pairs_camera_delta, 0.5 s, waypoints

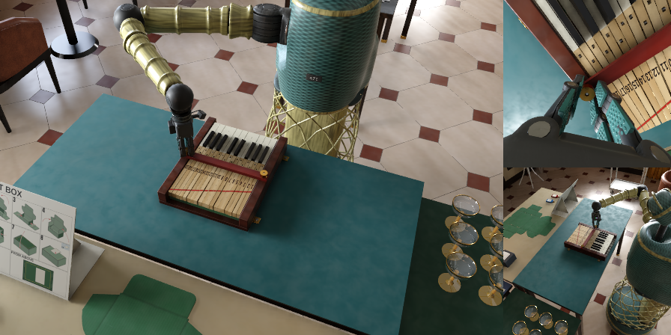R -232 -67 1636, -2 68 73, 28 71 -65, 23. Base. Camera 2050, 2 -68 -73

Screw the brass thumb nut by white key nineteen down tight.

position x=-1 y=-1 z=+0 rotation rx=-0.2 ry=+5.5 rz=+6.1 grip=-8 | base forward=+0 left=+0 turn_left=+0.0
